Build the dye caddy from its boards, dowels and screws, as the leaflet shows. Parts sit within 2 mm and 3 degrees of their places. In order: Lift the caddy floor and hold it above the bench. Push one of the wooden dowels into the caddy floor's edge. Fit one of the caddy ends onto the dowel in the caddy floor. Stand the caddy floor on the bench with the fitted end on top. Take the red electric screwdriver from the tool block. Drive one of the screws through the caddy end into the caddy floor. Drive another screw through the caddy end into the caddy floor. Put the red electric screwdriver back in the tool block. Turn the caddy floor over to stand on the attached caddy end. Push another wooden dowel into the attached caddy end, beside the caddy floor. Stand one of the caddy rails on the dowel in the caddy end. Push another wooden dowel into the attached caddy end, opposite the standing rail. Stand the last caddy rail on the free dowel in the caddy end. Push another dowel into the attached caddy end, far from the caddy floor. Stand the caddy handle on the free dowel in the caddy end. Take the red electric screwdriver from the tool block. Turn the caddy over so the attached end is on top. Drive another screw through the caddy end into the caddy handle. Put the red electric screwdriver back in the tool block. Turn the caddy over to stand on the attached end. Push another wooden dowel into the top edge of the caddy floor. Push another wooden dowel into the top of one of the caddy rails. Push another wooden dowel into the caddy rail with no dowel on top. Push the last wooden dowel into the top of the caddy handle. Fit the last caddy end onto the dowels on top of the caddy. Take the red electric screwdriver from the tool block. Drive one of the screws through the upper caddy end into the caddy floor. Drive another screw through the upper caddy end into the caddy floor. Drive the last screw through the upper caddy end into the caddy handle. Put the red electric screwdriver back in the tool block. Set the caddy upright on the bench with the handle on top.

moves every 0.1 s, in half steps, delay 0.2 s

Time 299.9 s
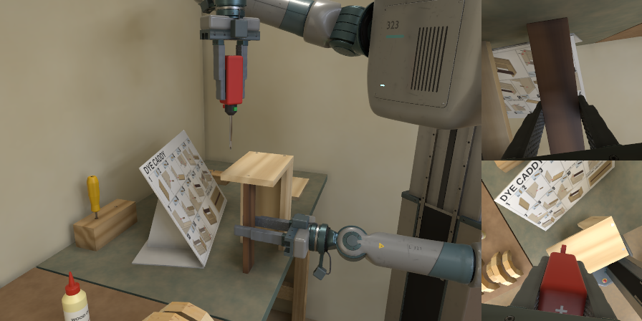C517 R493529467500600499584501554042e480458547 L499603454406501535465500406050e642595401

R477544658503512500500
R477544658502512501500
R476542659502512501500
R476542659502512501500
R476540659502512501500
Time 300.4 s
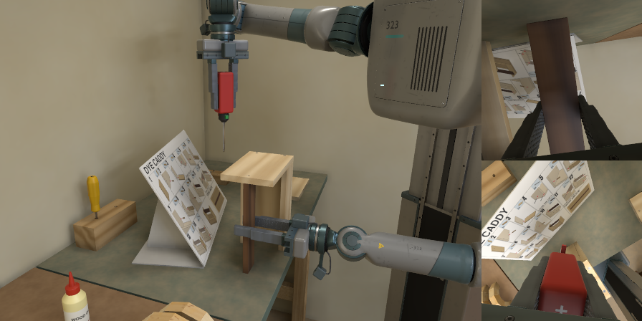C517 R488540502500600499589500546042e497474583 L499603454406501535465500406050e642595401

R476540659502510501500
R476540659502510501500e628562573
R475542661502512501500e620560557
R474542658502512501500e611556545
R474544658502512501500e598546536 Le499502504
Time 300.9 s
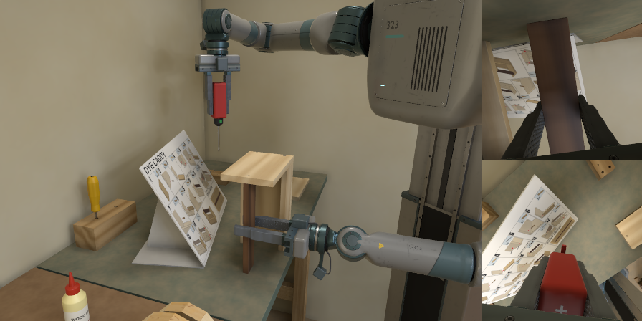C517 R482550537500600499592500538042e526490606 L499603455406501535465500406050e642595401

R474546658503512500500e587538527
R473548660504512501500
R474550658503512502500
R475554656503512502500e546514509
R475562654502514501500e535514506
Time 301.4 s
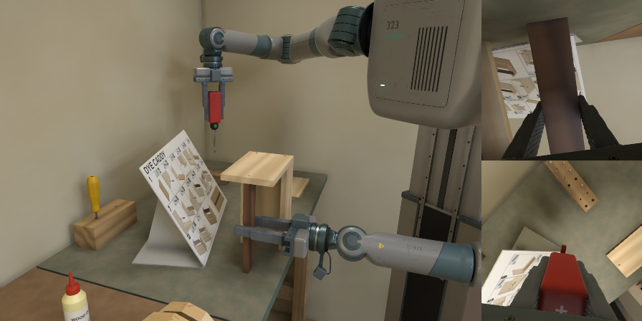C517 R476561571500600499596500529042e548500614 L499603455406501535465500406050e642595401

R475570644502516501500e516512502
R478580623502514501500e503506500
R484582595503512502500e494504498
R489568562503508502500e490504497
R493548532
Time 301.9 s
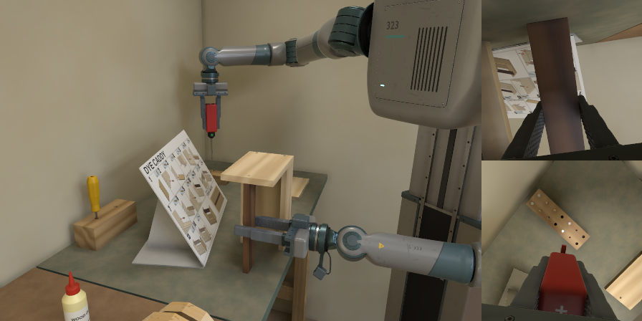C517 R471577602500600499598500519042e555503615 L499603455406501535465500406050e642595401

R496524512
hold
hold
hold
hold
